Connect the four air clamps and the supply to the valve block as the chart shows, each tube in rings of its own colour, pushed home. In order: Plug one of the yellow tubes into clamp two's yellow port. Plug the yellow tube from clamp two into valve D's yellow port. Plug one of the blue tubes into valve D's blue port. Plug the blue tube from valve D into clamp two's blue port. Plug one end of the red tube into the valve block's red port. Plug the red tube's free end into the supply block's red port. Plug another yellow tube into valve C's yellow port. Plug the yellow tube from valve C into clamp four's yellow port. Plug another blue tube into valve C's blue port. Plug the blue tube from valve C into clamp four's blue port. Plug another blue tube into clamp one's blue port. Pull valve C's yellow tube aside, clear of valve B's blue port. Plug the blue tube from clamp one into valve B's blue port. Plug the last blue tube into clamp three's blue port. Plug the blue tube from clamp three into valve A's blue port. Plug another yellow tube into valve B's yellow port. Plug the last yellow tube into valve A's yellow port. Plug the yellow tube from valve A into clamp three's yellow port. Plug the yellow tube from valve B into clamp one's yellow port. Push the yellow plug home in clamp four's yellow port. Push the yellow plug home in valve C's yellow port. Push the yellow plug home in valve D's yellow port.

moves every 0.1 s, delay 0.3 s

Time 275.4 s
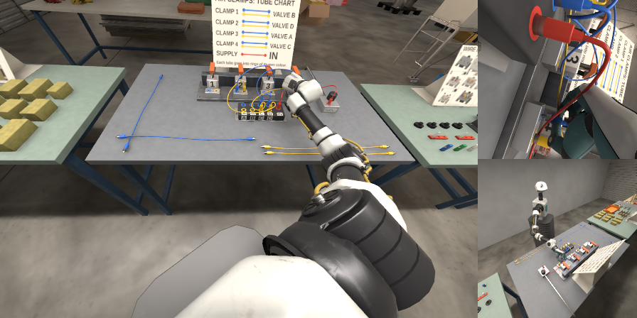C555 R573607441550544575418496557002t518534606i518557608m507545562r490544555l478542551e580590313

R501512498t503514493i503486492
Rt503516491i503484490
Rt504518490i504483489
Rt504519489i504481488
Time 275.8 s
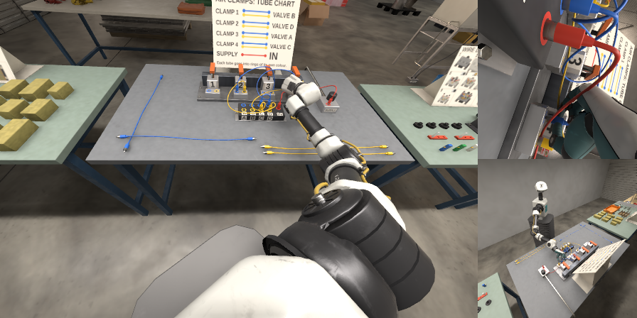C555 R573609441550543575418495557001t516535606i518557608m507545563r490543556l478542551e579592313

Ri504481487
Rt505519489
R501503499
R501500499
R501498499
R500497498
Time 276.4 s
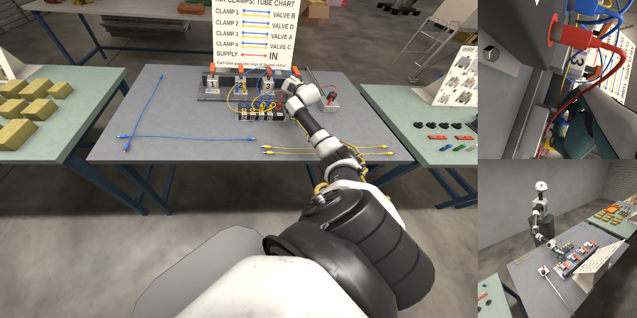C555 R573610441549544575418495557001t515535605i518557608m507545563r490543556l478542551e579592313

R500497498
hold
Rt504518490i504483489
Rt503514493i503486492m500500499r500501500
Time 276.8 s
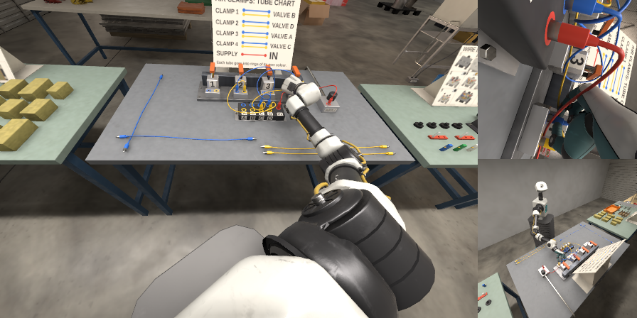C555 R573609441550544575418496557001t516535606i519557608m507545563r490543556l478542551e579592312

Rt502511495i502488494r500501499
Rt502507497i502493496m500499502r500500502l500499501
Rt501499499i499502498m500498507r500499504l501498505
Rt500494501i495508498m500500508r500496507l501499506
Rt500493500i497510499m500500509r500498505l501498507
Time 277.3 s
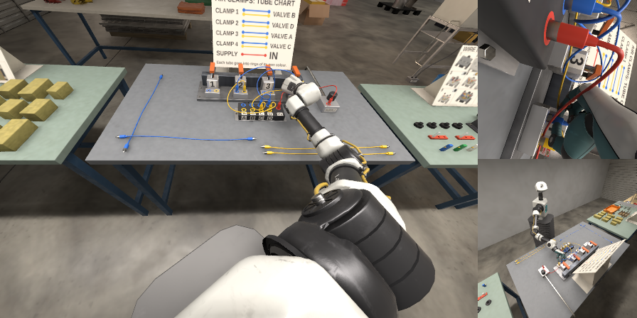C555 R573609441550544575418496557002t517535606i520557608m507545562r490543555l478542551e579592312

Rt500493501i498509500
Rt500497500i499504501r500500502
Ri500500501r500500502l500500501
Rt500501500i500499501r500500502
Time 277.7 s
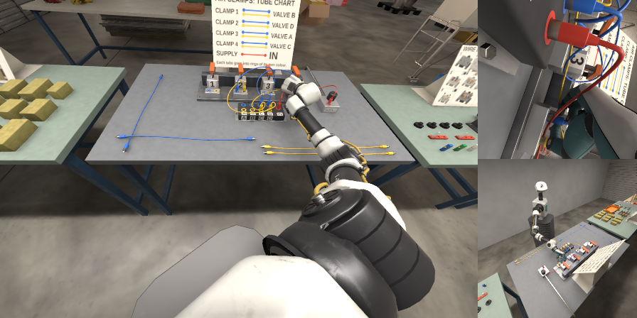C555 R573609441550544575418496557010t518530606i518564607m507544571r490540562l479540557e579592312

R498495495r500500502
R496493492r500500502
R493491488
R491489485
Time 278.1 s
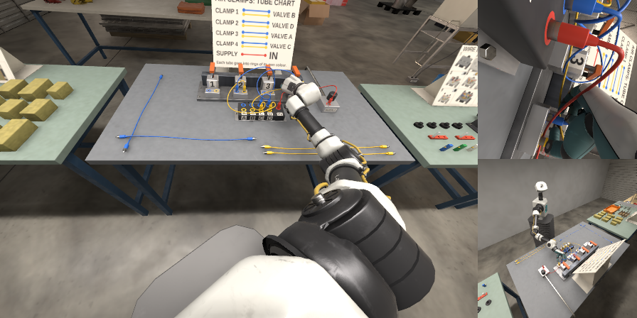C555 R573609440550544575418496557014t518527606i518567608m507544574r490540564l478539559e579592312

R490485484499501497500
R489482485498503494500
R487481484498505490500
R485481481497507488500
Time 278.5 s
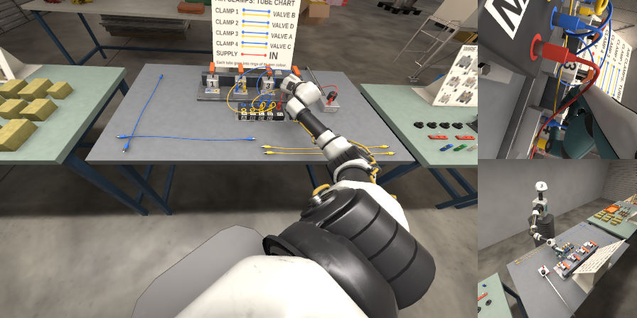C555 R570606436550544575418496557013t518527606i517567608m507544574r490540566l479539559e584590310

R482477475497510487500
R480472471497513490500
R475467467498515496500
R469465466499516503500
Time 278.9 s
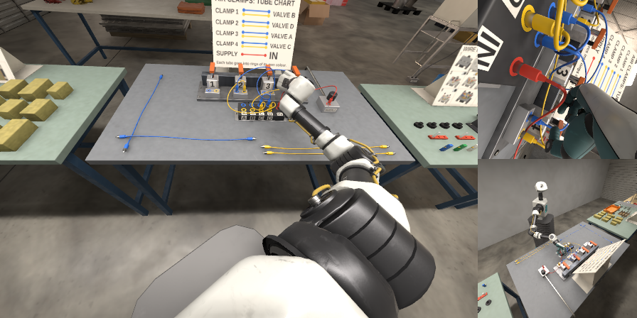C555 R565599429562538568424510564013t518527606i517567608m507544574r490540566l479539559e586589309

R460467468499515512500
R455472473499512519500
R453480480499509523500
R455488486499507523500
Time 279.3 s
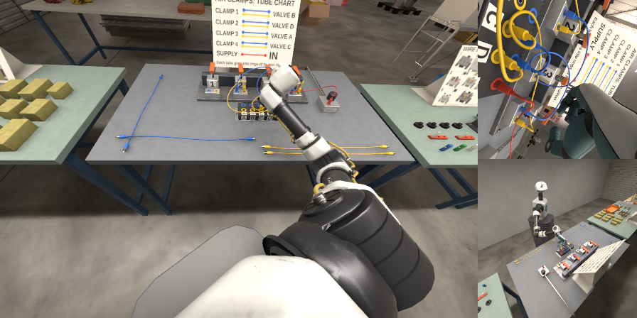C555 R555586415575539553439513578013t518527606i517567608m507544574r490540566l479539559e574597312

R459496490498506521500
R464501493497505518500
R469506495497504515500
R475507496497504512500
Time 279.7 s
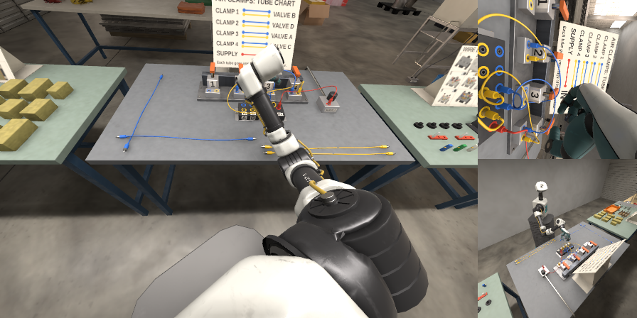C555 R536580407565562544447496585013t518527606i517567608m507544574r490540566l479539559e551603318

R486504497498502507500
R494500498
R499499498500500501500
R500498498
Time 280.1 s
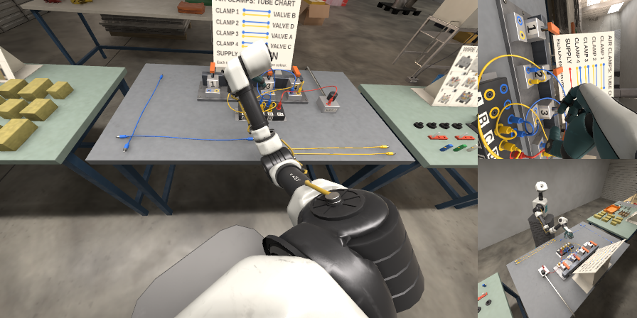C555 R524584405553576537454490588013t518527606i517567608m507544574r490540566l479539559e537604319

hold
hold
hold
R500498499
R500499500
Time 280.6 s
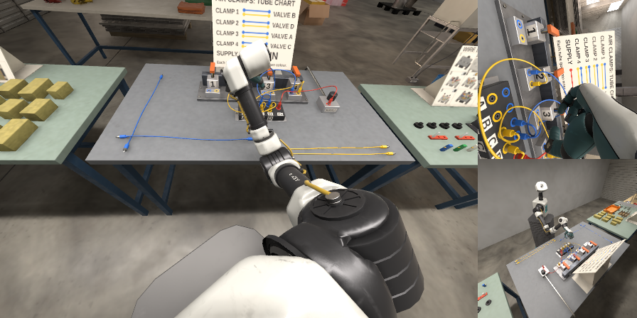C555 R523584405552577536454490588013t518527606i517567608m507544574r490540566l479539559e536604319

hold
R500498499
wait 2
B500500504
B500500518
B499500536
B499499551
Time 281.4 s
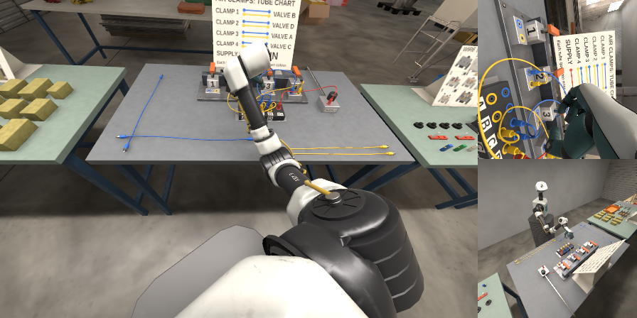C555 R523584406552577536454490588013t518527606i517567608m507544574r490540566l479539559e536604319

B499499559
B499499560
B499500553
B499500538
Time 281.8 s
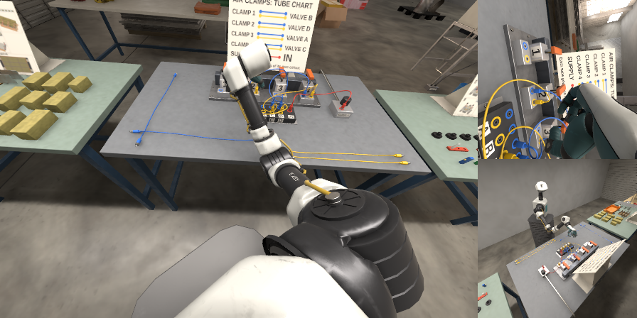C555 R523584406552577536454490588013t518527606i517567608m507544574r490540566l479539559e536604319

B499500520
hold
hold
hold
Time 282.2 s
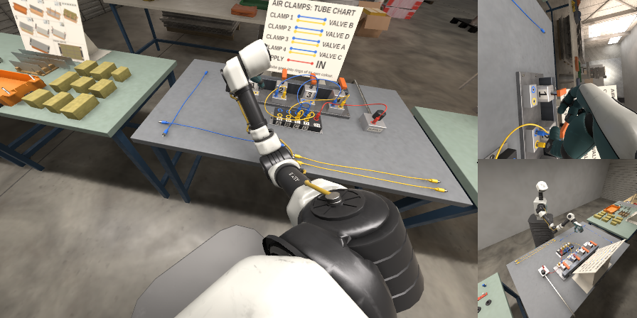C555 R523584406552577536454490588013t518527606i517567608m507544574r490540566l479539559e536604319

hold
hold
hold
R488501497500500504500
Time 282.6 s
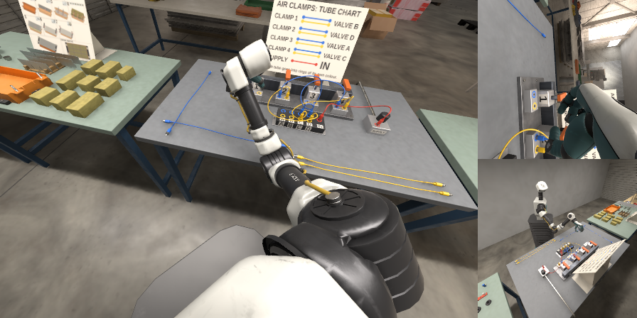C555 R523584406552577536454490588013t518527606i517567608m507544574r490540566l479539559e536604319

R475505496499501509500
R464510495498503513500
R458513493498504516500
R453517491496506520500
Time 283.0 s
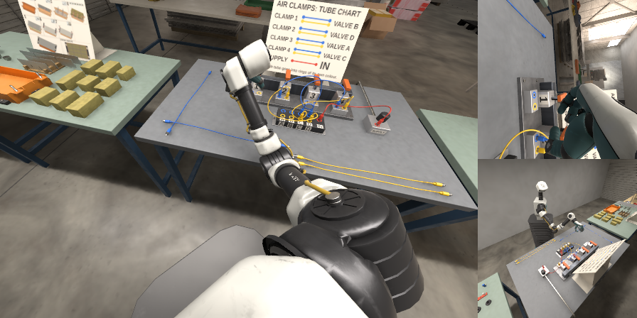C555 R522585405551578536454489588013t518527606i517567608m507544574r490540566l479539559e535604319

R450520488495508523500
R448521487494509524500
R447521486494508524500
R446519485494508523500
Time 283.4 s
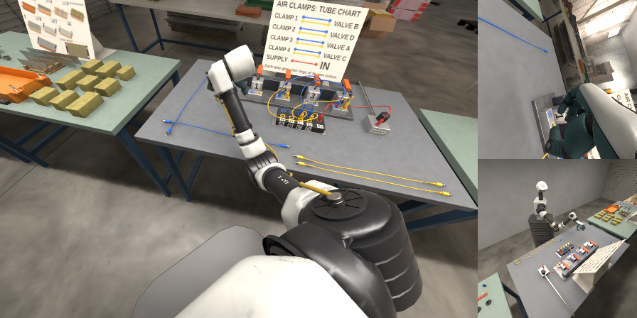C555 R505591403533589530462483591013t518527606i517567608m507544574r490540566l479539559e523606316

R446519483493508523500
R447518483493508523500
R448518483493508523500
R451517483493508521500
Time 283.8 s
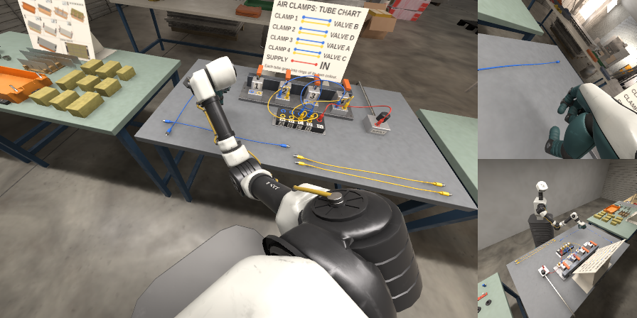C555 R481601397504598519480482596013t518527606i517567608m507544574r490540566l479539559e510609309

R455515484493508519500
R461512485493507517500
R467510487494506515500
R472509489496505513500
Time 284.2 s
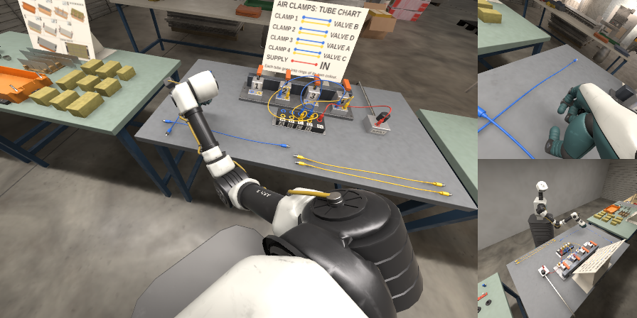C555 R459609390474596510497488599013t518527606i517567608m507544574r490540566l479539559e501610301

R477507491497504511500
R487503494498502506500
R495500497499501502500
hold
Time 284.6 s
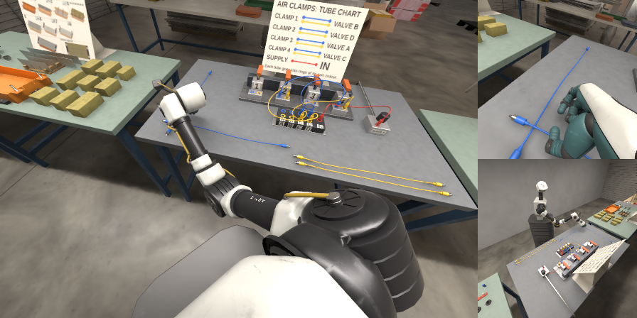C555 R443614385454589505507498600013t518527606i517567608m507544574r490540566l479539559e495611295

hold
R491501500
R481504501
R474508501
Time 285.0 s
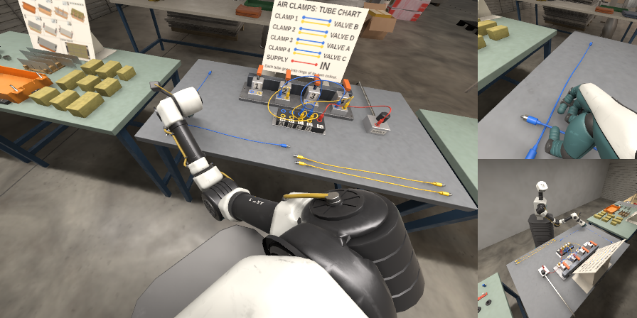C555 R440615384450586505510500600013t518527606i517567608m507544574r490540566l479539559e494611293

R474511501
R481515501
R489516500t500505500i501495500
R496514499
